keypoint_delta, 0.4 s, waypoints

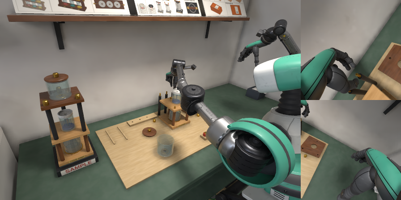R 573 247 974, 1 100 0, -37 0 93, 96, tips 15 -12 123, 21 106 124, 4 106 125, -13 107 122, -28 104 102. L 170 452 1077, -1 100 6, 12 6 -99, 30, tips 15 -24 124, 24 -69 125, 6 -69 125, -10 -40 66, -21 -39 60. Base. Camera 660, 1 46 89, 100 -2 0

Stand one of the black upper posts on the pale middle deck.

R500499500t500500500 L500501501499500496498498505t500501500i499500500m500500500r500500500l500500499
